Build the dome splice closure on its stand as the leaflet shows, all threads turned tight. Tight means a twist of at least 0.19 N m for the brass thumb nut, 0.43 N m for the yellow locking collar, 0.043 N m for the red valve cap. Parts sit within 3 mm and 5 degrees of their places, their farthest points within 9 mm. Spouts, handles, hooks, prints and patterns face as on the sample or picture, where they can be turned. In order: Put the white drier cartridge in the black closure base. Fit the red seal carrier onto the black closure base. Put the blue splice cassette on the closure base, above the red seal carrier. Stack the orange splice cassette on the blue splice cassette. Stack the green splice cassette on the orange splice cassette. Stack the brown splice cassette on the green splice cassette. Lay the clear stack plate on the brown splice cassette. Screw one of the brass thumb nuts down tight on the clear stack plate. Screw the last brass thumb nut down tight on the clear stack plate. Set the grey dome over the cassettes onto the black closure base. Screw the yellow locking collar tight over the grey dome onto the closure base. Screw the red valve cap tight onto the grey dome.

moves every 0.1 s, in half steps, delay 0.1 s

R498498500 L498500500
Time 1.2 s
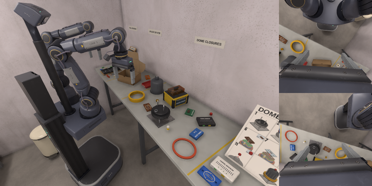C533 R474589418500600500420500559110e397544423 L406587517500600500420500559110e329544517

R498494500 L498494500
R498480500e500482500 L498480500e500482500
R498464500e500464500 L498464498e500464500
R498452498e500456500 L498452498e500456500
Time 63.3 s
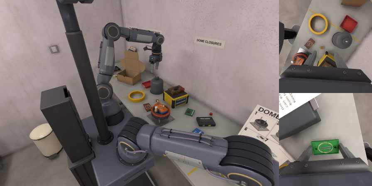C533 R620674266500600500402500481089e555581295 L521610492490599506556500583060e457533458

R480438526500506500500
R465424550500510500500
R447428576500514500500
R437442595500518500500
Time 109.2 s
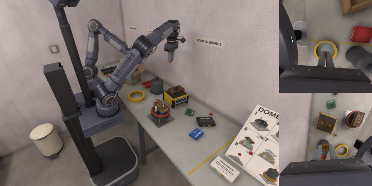C533 R552592487500600500434500425024e501548432 L476636505500600500586500551005e415531528

B500430500
B500434500
B500438500
B500443500
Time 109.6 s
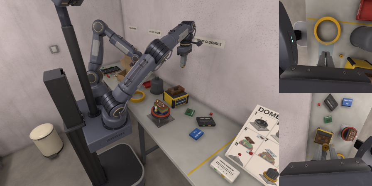C533 R568592462500600500434500425024e516548406 L492636479500600500586500551005e430531502

B500449500
R494498505500500500500 B501454500
B501462500
B500471500
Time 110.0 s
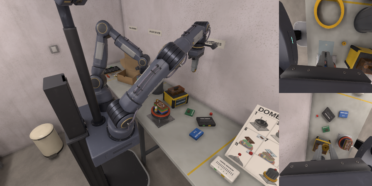C533 R579592443500600500434500425024e528548387 L503636461500600500586500552005e442531483

B500479500
B500487500
hold
hold
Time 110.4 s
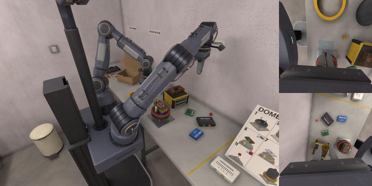C533 R583592437500600500434500425024e534548378 L507636454500600500586500551005e447531474

R496498500
hold
hold
L509490485
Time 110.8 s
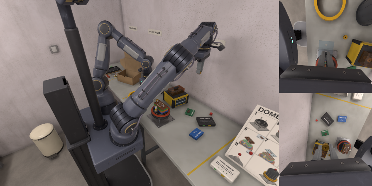C533 R583592437500600500434500425024e534548378 L507636454500600500586500551005e447531474

L523480470
L541472444
L557466424
L564478417
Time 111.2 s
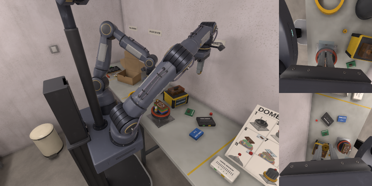C533 R583592437500600500434500425024e534548378 L514632446500600500586500551005e451531471

L562494420
L541520448
L521538472
L507536489
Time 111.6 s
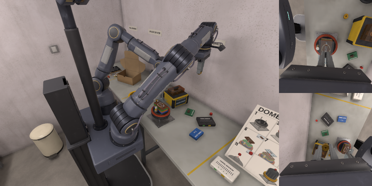C533 R583592437500600500434500425024e534548378 L526633431499600500586500551005e464535463

L500522498
R496498500 L496510502
hold
hold
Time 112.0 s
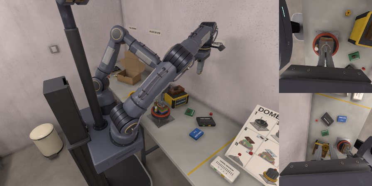C533 R583592437500600500434500425024e534548378 L526638431500600500586500552005e468537462

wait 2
L496498502
L496500504
L498504502
L498506500
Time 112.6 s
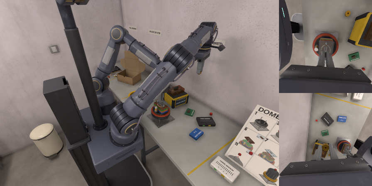C533 R583592437500600500434500425024e534548378 L526638431500600500586500551005e467537462

L498506500
L496508500
L496508500
L498504500
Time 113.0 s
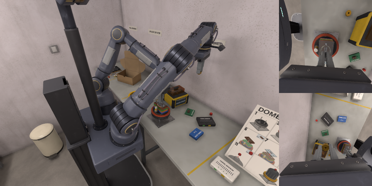C533 R583592437500600500434500425024e534548378 L526640431500600500586500551005e468537462

hold
hold
hold
L498508498
L496518498
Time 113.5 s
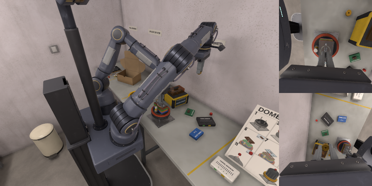C533 R583592437500600500434500425024e534548378 L526640431500600500586500551005e469538462

L496516500
L498510500
hold
hold
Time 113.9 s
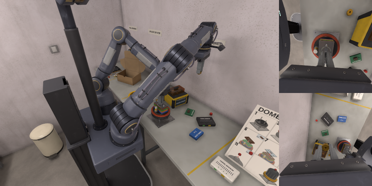C533 R583592437500600500434500425024e534548378 L526643431500600500586500551005e470538462

L500500500
L500494500
L500492500
L498492500
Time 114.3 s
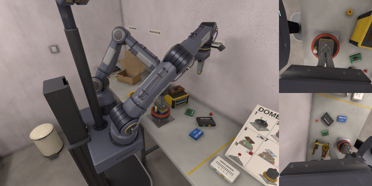C533 R583593437500600500434500425024e534548378 L526642431500600500586500551005e470539462

hold
hold
L498502500
L496506500
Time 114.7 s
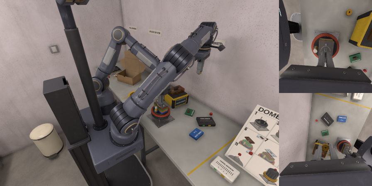C533 R583592437500600500434500425024e534548378 L526642431500600500586500551005e469538462

L496510500
L498508500
L498508500
hold
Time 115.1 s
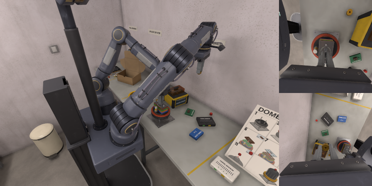C533 R583592437500600500434500425024e534548378 L526643431500600500586500551005e470538462

hold
hold
L498504500
hold
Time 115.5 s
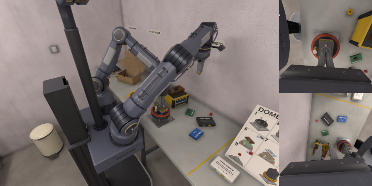C533 R583592437500600500434500425024e534548378 L526643431500600500586500551005e470539462

L498498498
hold
L498502498
L498504500
L498508500
L498510500
L498512500
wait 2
L498500500
hold
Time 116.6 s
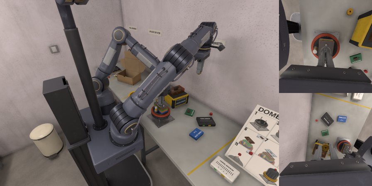C533 R583592437500600500434500425024e534548378 L526643431500600500586500551005e471539462

hold
hold
L498498500
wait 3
L498498500500500500511
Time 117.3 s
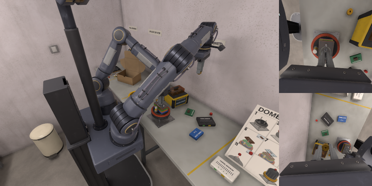C533 R583592437500600500434500425024e534548378 L526643431500600500586500551005e470539462

hold
hold
hold
hold
hold
